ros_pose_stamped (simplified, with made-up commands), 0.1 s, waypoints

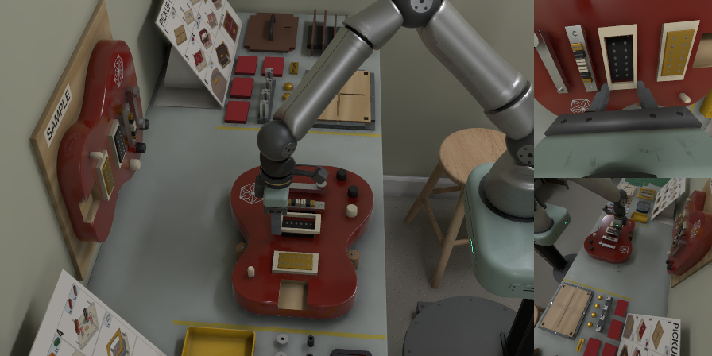R 553 106 90, 1 0 -100, 0 100 0, 49. Base. Camera 461 1102 1207, 8 -70 -70, -100 -9 -2
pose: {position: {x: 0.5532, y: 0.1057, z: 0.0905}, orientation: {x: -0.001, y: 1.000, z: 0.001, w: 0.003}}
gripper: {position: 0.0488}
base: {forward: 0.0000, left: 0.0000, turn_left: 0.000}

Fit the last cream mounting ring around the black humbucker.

pose: {position: {x: 0.5552, y: 0.1058, z: 0.0826}, orientation: {x: -0.001, y: 1.000, z: 0.001, w: 0.002}}
gripper: {position: 0.0388}
base: {forward: 0.0000, left: -0.0002, turn_left: 0.000}
